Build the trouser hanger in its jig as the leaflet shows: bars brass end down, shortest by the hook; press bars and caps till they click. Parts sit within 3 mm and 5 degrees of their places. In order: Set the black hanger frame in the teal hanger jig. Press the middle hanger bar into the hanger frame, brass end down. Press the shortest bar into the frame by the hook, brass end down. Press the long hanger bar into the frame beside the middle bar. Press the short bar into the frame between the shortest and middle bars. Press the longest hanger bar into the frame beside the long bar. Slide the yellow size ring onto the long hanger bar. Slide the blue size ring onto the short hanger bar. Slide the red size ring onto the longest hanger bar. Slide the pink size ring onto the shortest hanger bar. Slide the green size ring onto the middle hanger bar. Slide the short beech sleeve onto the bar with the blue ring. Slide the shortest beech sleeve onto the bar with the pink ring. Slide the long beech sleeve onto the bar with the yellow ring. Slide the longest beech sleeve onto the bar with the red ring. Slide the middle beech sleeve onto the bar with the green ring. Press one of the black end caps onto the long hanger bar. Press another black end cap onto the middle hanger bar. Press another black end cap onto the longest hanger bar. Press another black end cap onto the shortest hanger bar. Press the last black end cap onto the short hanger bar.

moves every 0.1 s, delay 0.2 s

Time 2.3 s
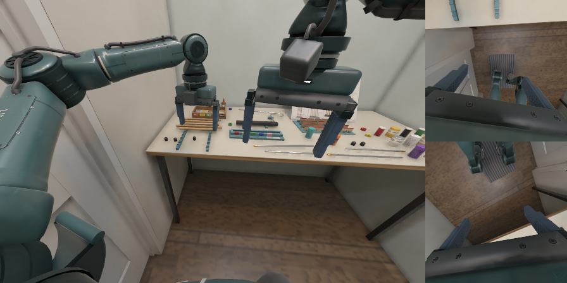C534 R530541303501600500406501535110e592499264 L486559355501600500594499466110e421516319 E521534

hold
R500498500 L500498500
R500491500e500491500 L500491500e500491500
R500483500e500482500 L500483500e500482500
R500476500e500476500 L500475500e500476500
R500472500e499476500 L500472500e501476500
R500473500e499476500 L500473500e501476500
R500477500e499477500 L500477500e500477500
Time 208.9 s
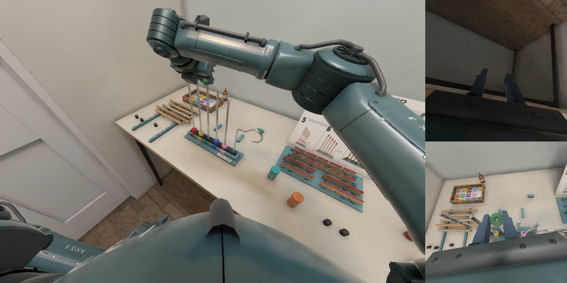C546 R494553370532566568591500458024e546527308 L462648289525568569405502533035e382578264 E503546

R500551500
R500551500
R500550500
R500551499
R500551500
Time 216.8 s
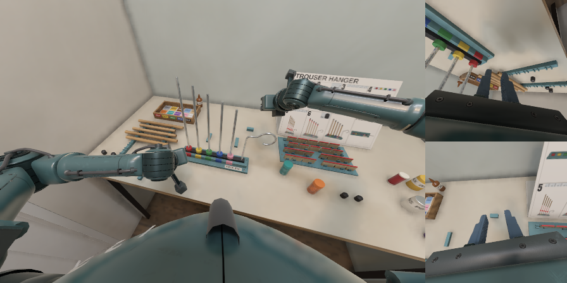C546 R555584379499567574600500501035e611539289 L462607329487576564405510469020e395569289 E503546

B511531468
B510528471
B508525474
B507522477
B506518481
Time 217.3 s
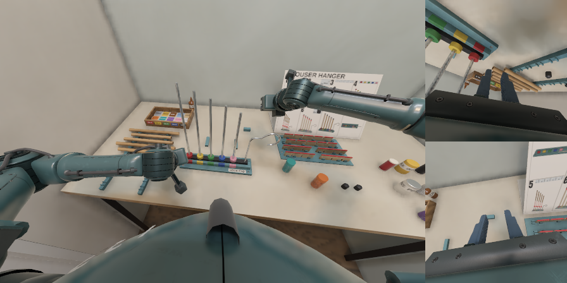C546 R555584379499567574600500501035e611539289 L462607329487576564405510469020e395569289 E503546

B505514486
B504510490
B502507493
hold
hold
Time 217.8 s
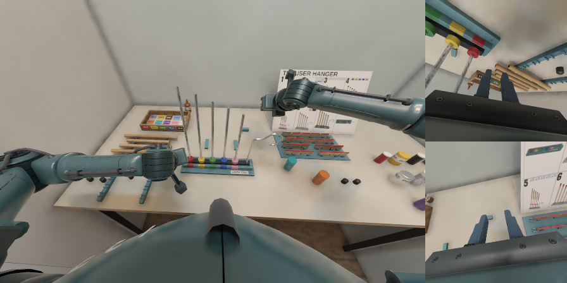C546 R554584379499567574600500501035e611539289 L462607329487576564405510469020e395569289 E503546

hold
hold
hold
L487500503497493498500
L475501507494486495500
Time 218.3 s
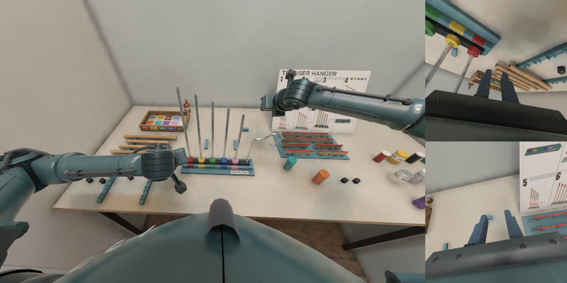C546 R554584379499567574600500501035e611539289 L462607329487576564405509469020e395569289 E503546

L468501509493482494500
L468501509494481494500
L469500508494482495500
L469501508494481496500
L469501508494481497500
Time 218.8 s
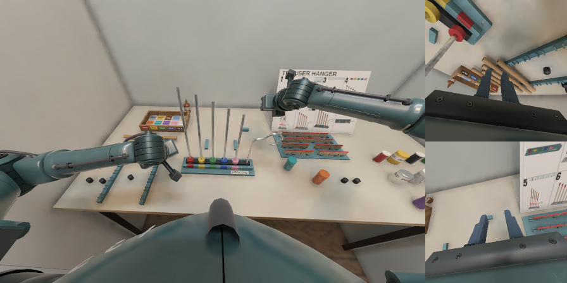C546 R554584379499567574600500501035e611539289 L451607332479582553416513448020e390567285 E503546

L469500508495481497500
L469500509495481498500
L469500508495481498500
L469500508496480499500
L468500508496480500500
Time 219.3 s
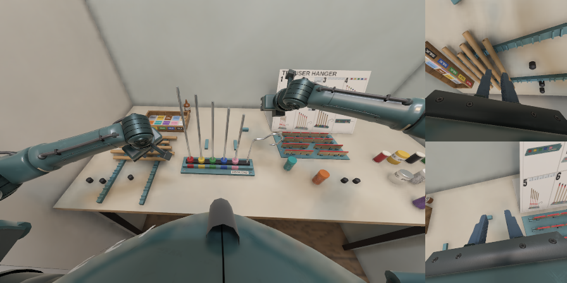C546 R554584379499567574600500501035e611539289 L435607336469588536439511421020e385565281 E503546

L470501508496481500500
L470500508497481501500
L470501508497481502500
L470504508497480502500
L476512506498482502500
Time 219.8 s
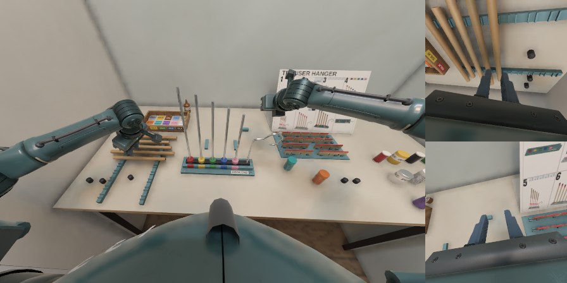C546 R554584379499567574600500501035e611539289 L419608340461591517470505405020e384563281 E503546

L483518503499486502500
L491515501499492502500
hold
hold
hold
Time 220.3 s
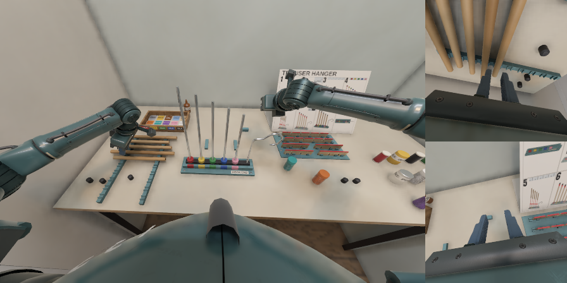C546 R554584379499567574600500501035e611539289 L408613342456590502497501400020e386565282 E503546

hold
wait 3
L500505498
L500511496
L500514496
L500513499
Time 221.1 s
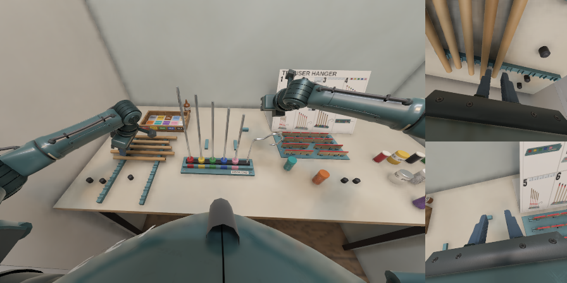C546 R554584379499567574600500501035e611539289 L408614342455589502497501400020e386565282 E503546

L501515500
L501517500
L500518500
L499517500
L500514500
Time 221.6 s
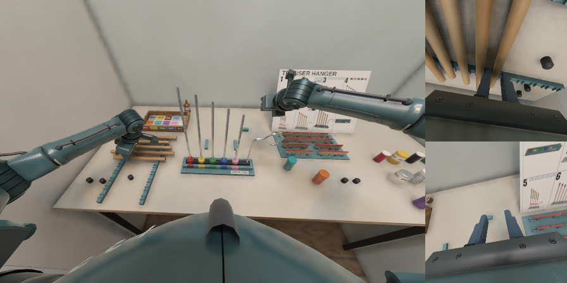C546 R554584379499567574600500501035e611539289 L408623341455589502497500400020e387568281 E503546

L500510500
L500505500
L500503500
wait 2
L500501500500500500480
L500500500
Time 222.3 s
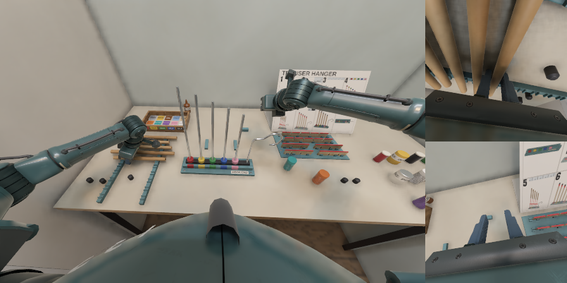C546 R554584379499567574600500501035e611539289 L408627341455589502497501400020e387570281 E503546

hold
hold
hold
L500497500
L501480500501499499500
L503461502502498497500e493483502
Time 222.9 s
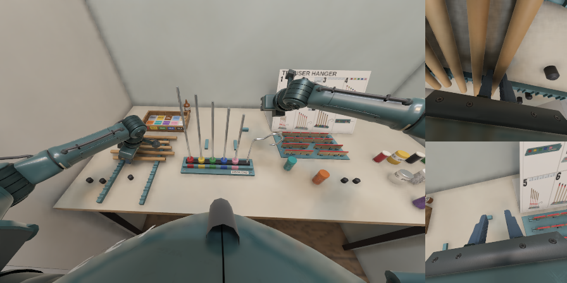C546 R554584379499567574600500501035e611539289 L408627341455589502497501400015e388570281 E503546

L511450505505495493500
L519449509507492489500
L525451512509490487500e500480509
L528451513510489487500e500473511
L529451513510489487500e500470511
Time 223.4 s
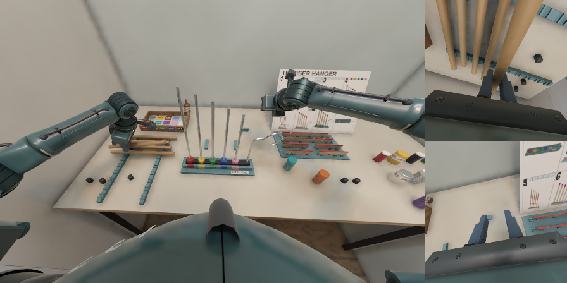C546 R554584379499567574600500501035e611539289 L413606344465594506506509401015e385564282 E503546

L529452513510489486500e503475511
L529451514510489486500e504477510
L529451514510490486500e506479510
L529452514510490487500e508481511
L529452514510489487500
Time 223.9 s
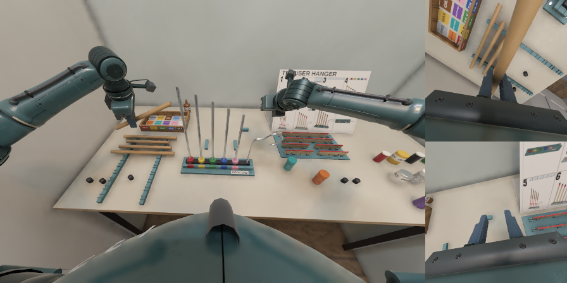C546 R554584379499567574600500501035e611539289 L428581351486597519530523407015e386551288 E503546

L529451514511489487500
L528450514511490486500
L529450514511490486500
L531450513510489486500
L533452511510489487500
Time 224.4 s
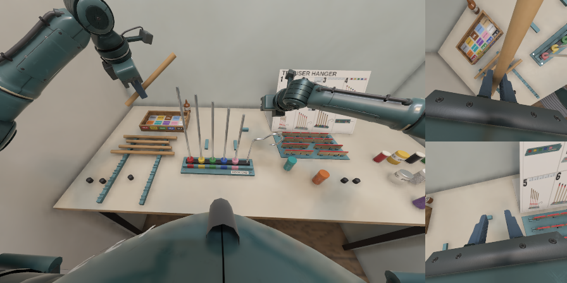C546 R554584379499567574600500501035e611539289 L443555358504593536552529420015e392542294 E503546

L536455508510490487500
L541459503511490487500
L544464499511490486500e519485510
L548472492511489486500e520490510
L551481485510489486500e521494510
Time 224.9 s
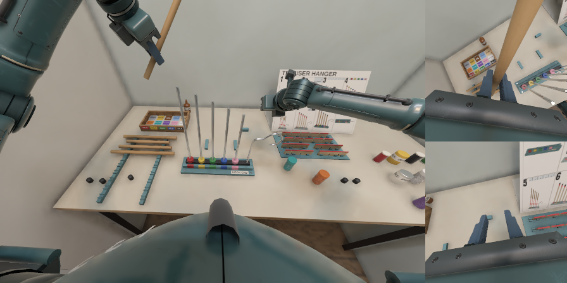C546 R554584379499567574600500501035e611539289 L462532362516583554573527437015e402535302 E503546

L551493479510490486500e521502510
L549501476510490487500
L547507474510490487500
L546510472510490486500
L545512472510490486500
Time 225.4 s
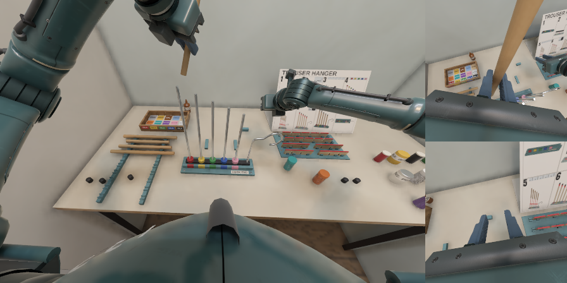C546 R554584379499567574600500501035e611539289 L487526353522566572588518457015e413532307 E503546

L543514473510490487500e533499508
L534516479508492489500e527496505
L522517486505494492500e519499503
L513515491503496495500e513502502
L508510495502498497500e509503501
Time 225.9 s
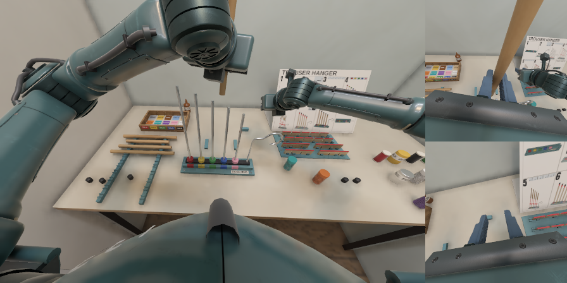C546 R554584379499567574600500501035e611539289 L508533341521548585596503474015e428534312 E503546

L504504498501499498500
L501502499
hold
hold
hold
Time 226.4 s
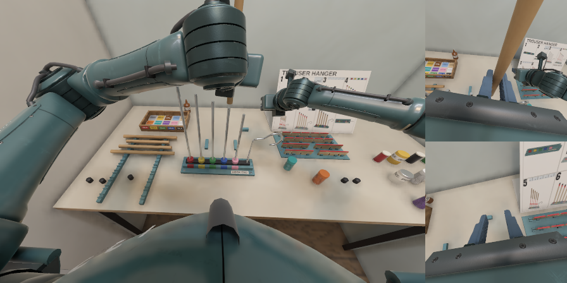C546 R554584379499567574600500501035e611539289 L511537339521545587597500477015e432535313 E503546

L500504501
L499508501499500499500
L499509501
L499507500
L500508499
L501509499
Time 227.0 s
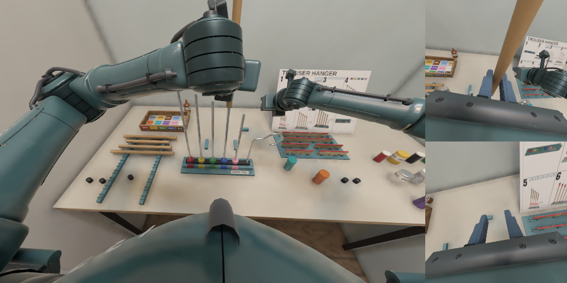C546 R554584379499567574600500501035e611539289 L511540339521546586597499477015e431537313 E503546

L500506500
L500502500
hold
hold
L500514500
L500530500
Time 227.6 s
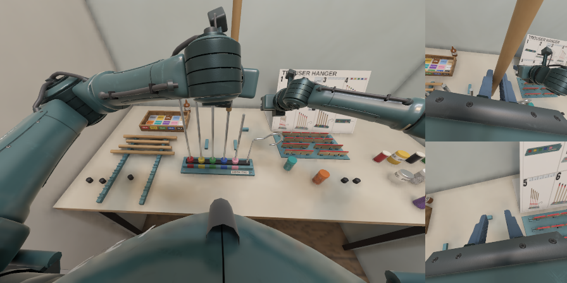C546 R554584379499567574600500501035e611539289 L511543339521546586597499477015e431539313 E503546

L500544500
L500550500e493524497
L500554500
L500554500
L500554500
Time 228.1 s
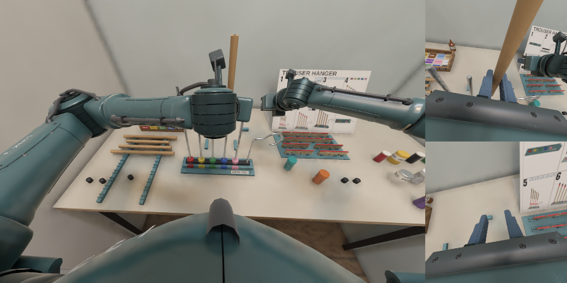C546 R554584379499567574600500501035e611539289 L511559339521546586597499477015e429548312 E503546

L500555500e495526493
L500554500e497525492
L500551500e499524492
L500542499e499520493
L500528499
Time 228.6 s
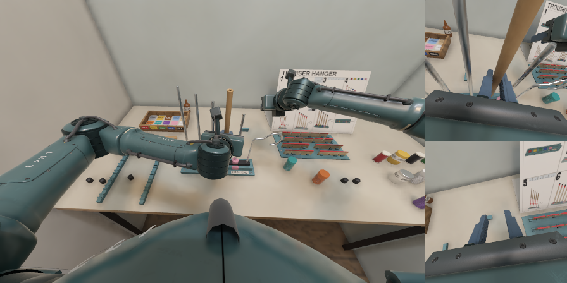C546 R554584379499567574600500501035e611539289 L511587339521546586597499477015e426562308 E503546

L500516500
L500509500
L500504500
hold
hold
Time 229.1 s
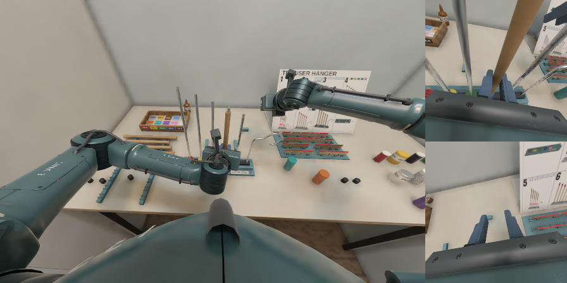C546 R554584379499567574600500501035e611539289 L511600339521546586597498477015e426569306 E503546

L499502500499500500510
hold
L500500501
hold
hold
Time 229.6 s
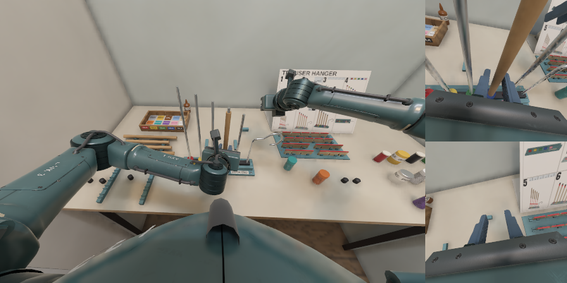C546 R554584379499567574600500501035e611539289 L511601339521547586597498477025e426569306 E503546

hold
L497498491499499500500
L492494474499498499500e500502499
L486490468496496497500
L479487475492492494500
L473485485489489492500
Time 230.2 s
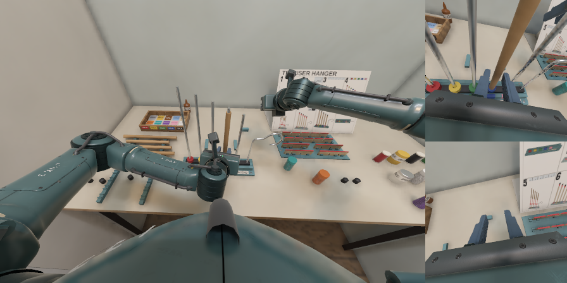C546 R554584379499567574600500501035e611539289 L509599332520548586598497478025e426570305 E503546

L470484491488488491500
L471484493488488491500e480498495
L471485494488488491500e481496495
L471484495488488491500e480496494
L470485496487488491500
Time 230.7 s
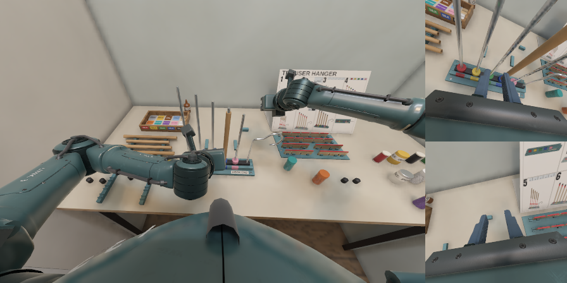C546 R554584379499567574600500501035e611539289 L495591325513561578598480499025e418571303 E503546

L470486498488488491500
L469488501488488491500e473488490
L469491504488488492500e468476491
L469494508488488492500e465473488
L470498511488488491500e467482483
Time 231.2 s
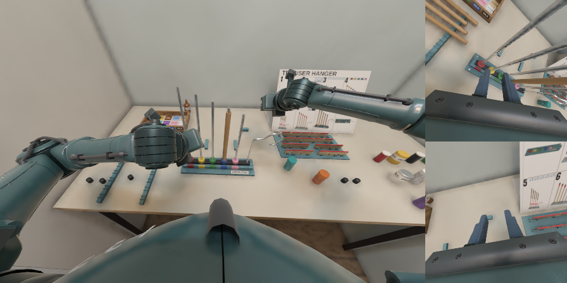C546 R554584379499567574600500501035e611539289 L480584324509575565591467526025e406568298 E503546

L471501513488488490500
L472504516488488491500
L474507518488488491500
L476510519488488491500
L478511520488489491500
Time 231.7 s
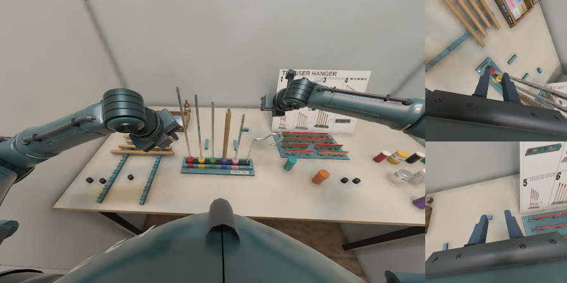C546 R554584379499567574600500501035e611539289 L464584330510586549576462552025e390560289 E503546

L479512521488489491500
L480513521488488491500
L482514521488488491500
L483515522488488491500
L483515523488488491500
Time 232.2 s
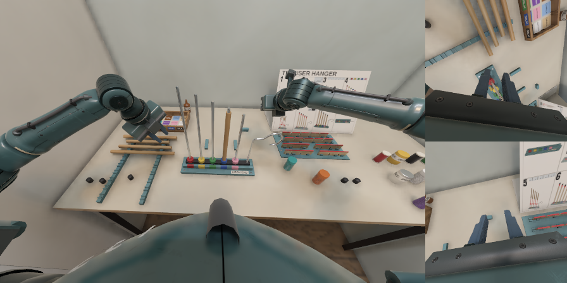C546 R554584379499567574600500501035e611539289 L453590341516593532556464574025e385561283 E503546

L484515522489488492500
L484515522489488492500
L484515522488488491500
L484514523488488491500
L484515523488489491500
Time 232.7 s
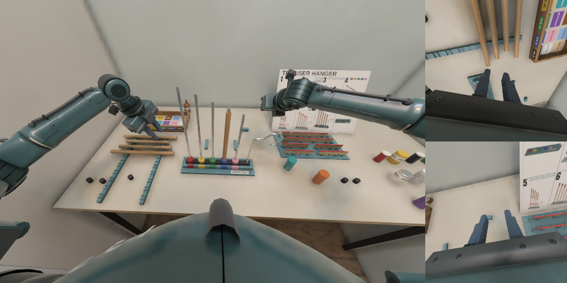C546 R554584379499567574600500501035e611539289 L444598352526595517533475591025e387564284 E503546

L484515522489488491500
L485517522488488491500
L488520519489489492500
L491525514491490493500
L494522508494493495500
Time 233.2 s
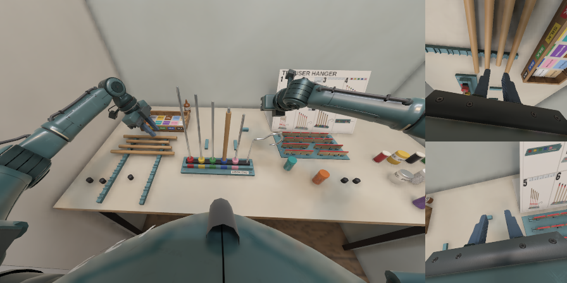C546 R554584379499567574600500501035e611539289 L436606364540591503510492599025e394566290 E503546

hold
hold
L500500500
hold
L500504499500500500496
